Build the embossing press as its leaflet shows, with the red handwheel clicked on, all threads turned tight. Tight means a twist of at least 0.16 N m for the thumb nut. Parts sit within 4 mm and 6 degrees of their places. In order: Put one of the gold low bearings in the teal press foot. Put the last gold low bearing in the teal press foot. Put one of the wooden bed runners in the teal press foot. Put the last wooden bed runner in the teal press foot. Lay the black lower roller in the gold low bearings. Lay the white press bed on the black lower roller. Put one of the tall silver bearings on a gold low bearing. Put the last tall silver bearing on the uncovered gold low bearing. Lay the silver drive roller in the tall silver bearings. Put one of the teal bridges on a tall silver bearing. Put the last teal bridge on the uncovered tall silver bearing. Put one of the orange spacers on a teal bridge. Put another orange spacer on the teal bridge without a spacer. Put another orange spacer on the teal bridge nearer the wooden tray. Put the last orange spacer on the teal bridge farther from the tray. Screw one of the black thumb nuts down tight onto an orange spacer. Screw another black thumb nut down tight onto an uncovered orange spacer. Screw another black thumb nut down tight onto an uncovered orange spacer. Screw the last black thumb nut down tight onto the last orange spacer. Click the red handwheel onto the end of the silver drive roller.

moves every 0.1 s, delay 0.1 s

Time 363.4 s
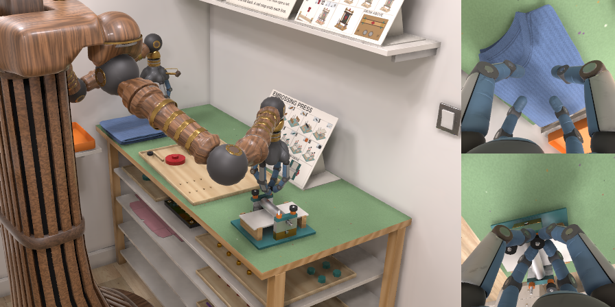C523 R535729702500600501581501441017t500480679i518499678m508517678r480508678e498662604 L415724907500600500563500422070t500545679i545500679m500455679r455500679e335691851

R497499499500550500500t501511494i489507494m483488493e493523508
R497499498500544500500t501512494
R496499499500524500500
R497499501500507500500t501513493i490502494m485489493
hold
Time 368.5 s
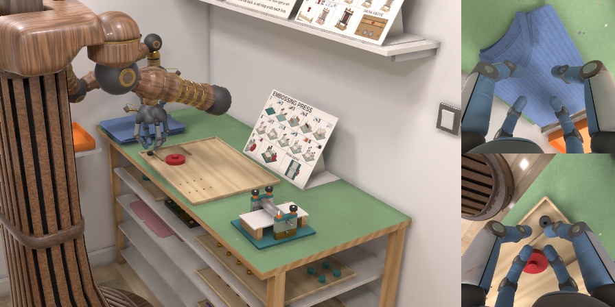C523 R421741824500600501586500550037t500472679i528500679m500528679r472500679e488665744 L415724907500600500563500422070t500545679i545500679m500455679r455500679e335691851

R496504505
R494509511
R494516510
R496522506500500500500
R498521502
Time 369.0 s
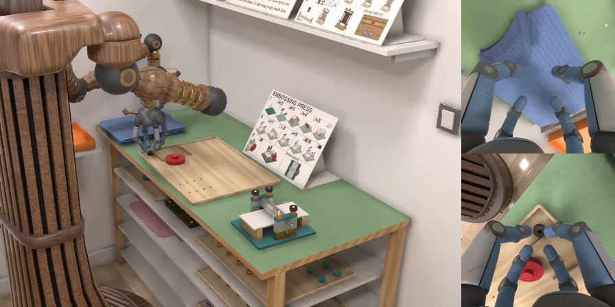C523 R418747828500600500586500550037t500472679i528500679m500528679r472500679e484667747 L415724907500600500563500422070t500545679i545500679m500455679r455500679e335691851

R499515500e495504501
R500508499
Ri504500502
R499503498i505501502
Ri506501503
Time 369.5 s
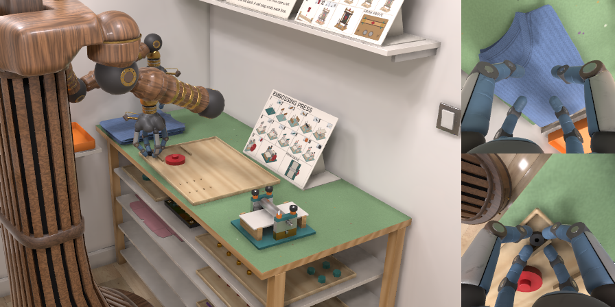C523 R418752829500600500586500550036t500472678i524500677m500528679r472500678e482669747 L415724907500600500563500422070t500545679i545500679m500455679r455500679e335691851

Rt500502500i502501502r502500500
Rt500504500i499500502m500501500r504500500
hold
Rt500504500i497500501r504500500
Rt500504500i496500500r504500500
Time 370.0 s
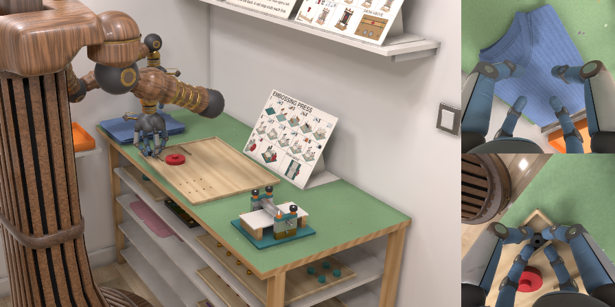C523 R418752829500600500586500550034t500476678i522500678m500529678r475500678e482669747 L415724907500600500563500422070t500545679i545500679m500455679r455500679e335691851

Ri496500500r504500500
Rt500504500i496500500r504500500
Rt500499500i499500500r500499500
Rt500502499i495500498m500495498r504500498
Rt500504497i493500496m500492496r507500496
Rt500504498m500493497
hold
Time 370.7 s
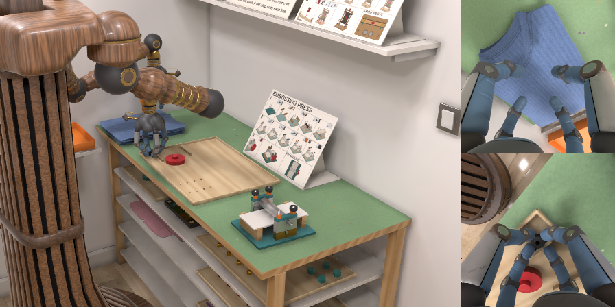C523 R418752829500600500586500550030t500479678i519500678m499529678r478500678e482669747 L415724907500600500563500422070t500545679i545500679m500455679r455500679e335691851

hold
R500500498
R500497498
R500488498
R500478498
R503469494500498500500r506499497
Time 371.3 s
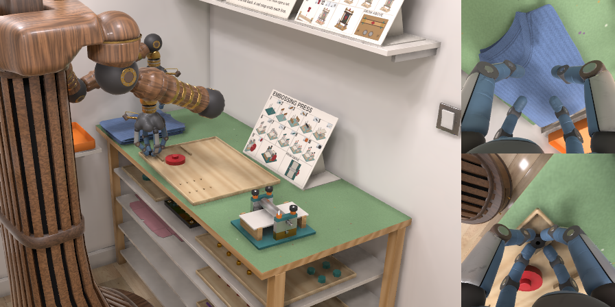C523 R418750829500600500586500550026t500480678i519500678m500526677r479501678e483669747 L415724907500600500563500422070t500545679i545500679m500455679r455500679e335691851

R507466488500495500500e514483498
R516470477500488500500e523484488
R525478465499482500500i494499497e531488476
R531486458499478500500e535489468
R533491454499476500500e535491462
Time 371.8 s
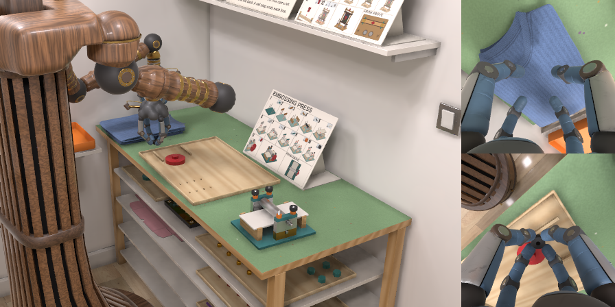C523 R425735819500600501576500565023t500481677i519501678m500523676r479501678e494662740 L415724907500600500563500422070t500545679i545500679m500455679r455500679e335691851

R534493452499475500500e534490459
R534493452499475500500e532488457
R534493453499475500500e529487456
R534494453498475500500e528484454
R534494452498475500500e525483452
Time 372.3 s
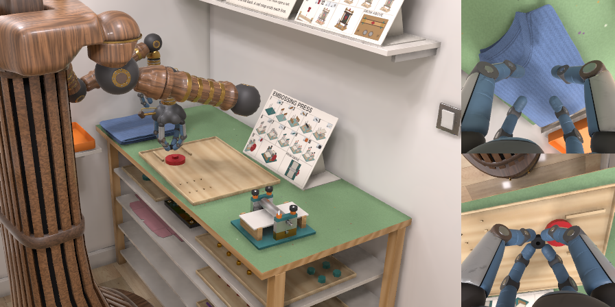C523 R444730794500600502538499592023t500481677i519501678m500523676r479501678e513656716 L415724907500600500563500422070t500545679i545500679m500455679r455500679e335691851

R534493452499475500500e523480449
R534493452499476500500
R534493453499476500500
R534493453499475500500r506498497e513477444
R534493452499475499500i493498497e510473443
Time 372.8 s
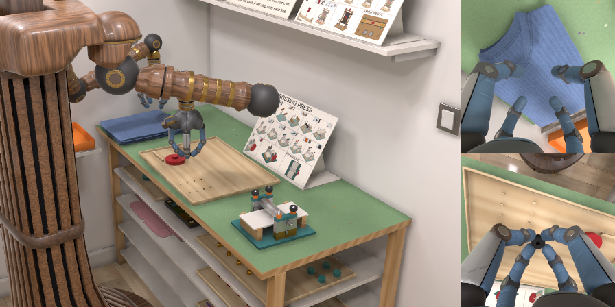C523 R463727768500600501491499600023t500481677i519501678m500523676r479501678e526645685 L415724907500600500563500422070t500545679i545500679m500455679r455500679e335691851

R533493452499476499500e505473444
R533494453499476500500t500502499e501472443
R533494453499476500500
R534493453499476500500
R533493453499475500500
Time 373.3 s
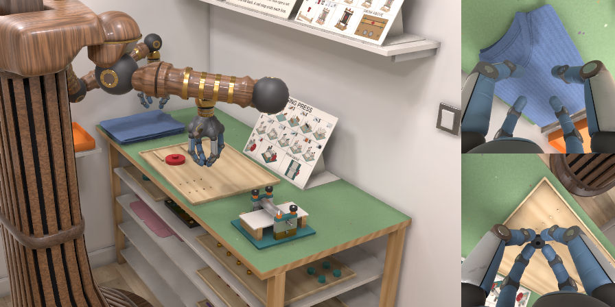C523 R482723742500600501446500584023t500480678i519501678m500523676r479501678e528630651 L415724907500600500563500422070t500545679i545500679m500455679r455500679e335691851

R533493454499475500500
R533494454500476500500e481470449
R533494453499476500500
R533494453499475499500
R533495454500475499500
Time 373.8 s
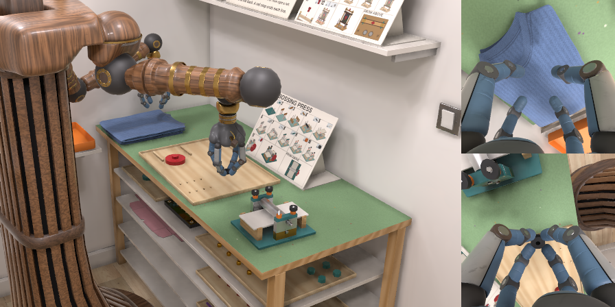C523 R499720719500600500416500554023t500480678i519500678m500523676r479501678e518614620 L415723907500600500563500422070t500545679i545500679m500455679r455500679e335691851

R533496454500476500500
R533497453499476500500e474480467
R533497453499475499500e475482472
R533497454500475499500e475486474
R533498454500475500500e477490477
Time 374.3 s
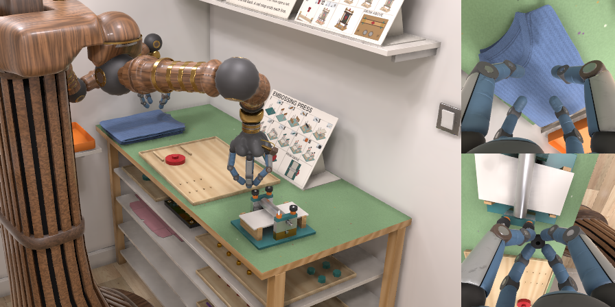C523 R518718693500600500400500509023t500480678i519500678m500523676r479501678e502603598 L415724907500600500563500422070t500545679i545500679m500455679r455500679e335691851

R533499454499476500500t500502499i493499496r506499497e480492481
R532500456500477499500e482496484
R528501460500478499500e485500486
R519507472499485499500e494507493
R509513485499492499500e501509499
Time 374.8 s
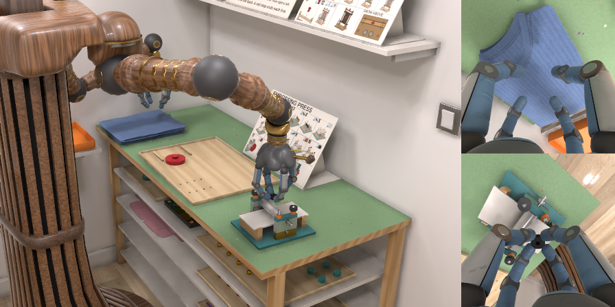C523 R538718666500600500409500459023t500480678i519501678m500523676r478501678e490599586 L415723907500600500563500422070t500545679i545500679m500455679r455500679e335691851

R503509495
R500502499
R498499500500500500500
hold
hold
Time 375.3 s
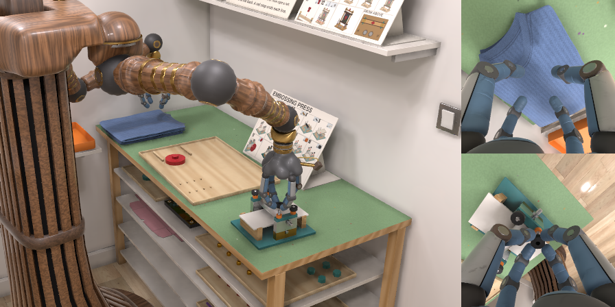C523 R541722662500600500412500453023t500480678i519501678m500523676r478501678e490602586 L415724907500600500563500422070t500545679i545500679m500455679r455500679e335691851

hold
hold
R499499501
R498499502
hold
hold
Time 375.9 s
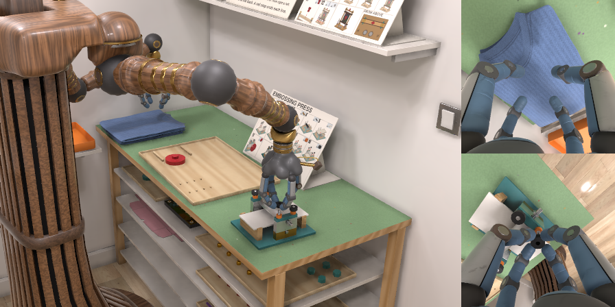C523 R541722662500600500412500453023t500480678i519501678m500523676r478501678e490602586 L415724907500600500563500422070t500545679i545500679m500455679r455500679e335691851

hold
R500502498t500504498i490498495m500496498r510499495
R500506497501499500500t500505497i488498493m500494497r512499494
R500508498
R499507500t500505497r512499494
Ri488499494
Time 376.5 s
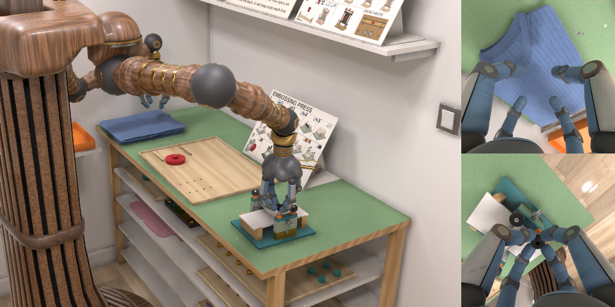C523 R541724662500600501412500452021t500481677i518500677m500521675r479501678e490604585 L415723907500600500563500422070t500545679i545500679m500455679r455500679e335691851

R499500500
hold
hold
R499502500
R499505500500501500500
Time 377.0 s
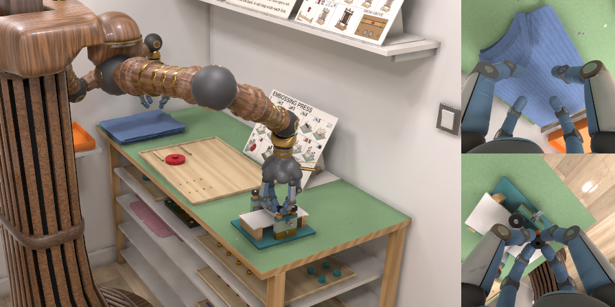C523 R541725662500600501412500452021t500481677i518500678m500521675r479501678e490605585 L415723907500600500563500422070t500545679i545500679m500455679r455500679e335691851

R499504500500504500500
R499502500500509500500
R499501500500521499500t500505498i488498494r512498494e503501503
R499500500500532500500
R499500500500539500500
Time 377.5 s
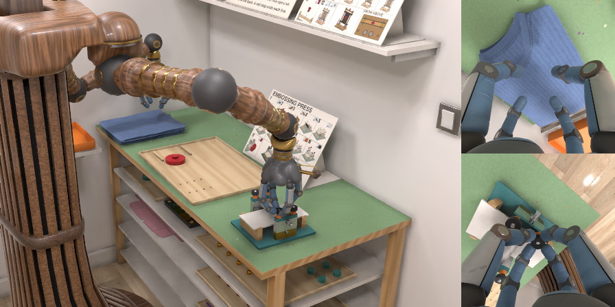C523 R541727662500600501405500468021t500481677i518500678m500521675r479501678e490606585 L415723907500600500563500422070t500545679i545500679m500455679r455500679e335691851

R499501500500544500500e502506501
R500500500500546500500
R500500500500547500500r512497494
R500500500500547500500e501507500
R500500500500546500500
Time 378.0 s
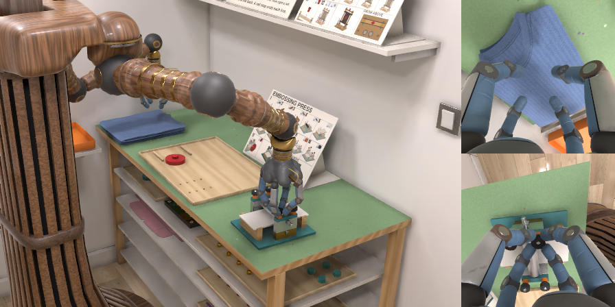C523 R541727662500600500413500549021t500481677i519500678m500522675r479501677e489609584 L415724907500600500563500422070t500545679i545500679m500455679r455500679e335691851

R500501500500546500500e501506500
R500500500500546500500
R500500500500546500500
R501501500500547500500e501508500
R501500500500547500500i487500493m498495498r511496495
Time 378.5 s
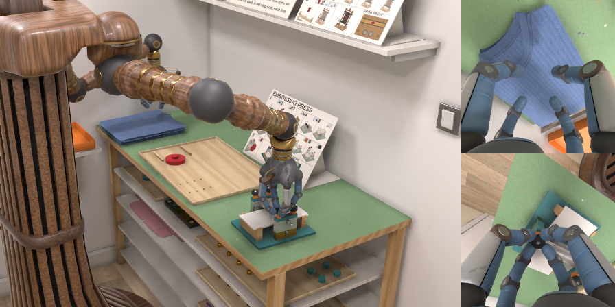C523 R540727662500600500475500597021t500481677i519500678m501521675r480501677e488612583 L415724907500600500563500422070t500545679i545500679m500455679r455500679e335691851

R501500500500546499500
R501500500500546499500e500509500
R501501499500546500500
R501500499500546500500e501508501
R501500499500547500500 Le501496500
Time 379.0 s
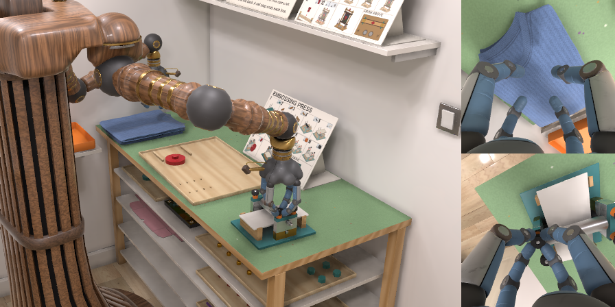C523 R540727662500600500567500575021t500480678i519499678m500521675r480500678e487616582 L415724907500600500563500422070t500545679i545500679m500455679r455500679e335692851

R501500499500547499500m498497498
R501501499500546499500
R500501498500546500500e498511498
R500500498500547500500
R500500499500547500500
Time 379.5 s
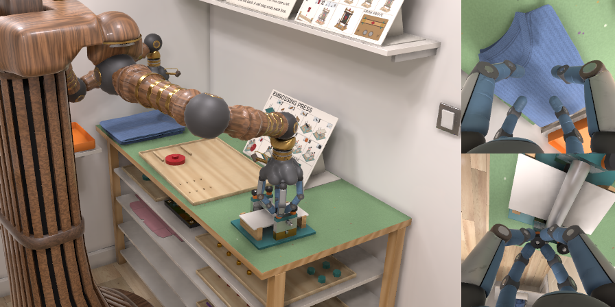C523 R540727662500600500600500503021t500480678i519499678m500520675r480499678e486621581 L415724907500600500563500422070t500545679i545500679m500455679r455500679e335691851

R500500499500546499500e499511500
R500501498500546499500
R500501499500546500500e499512500
R500500499500547500500
R500500499500547500500e499510500
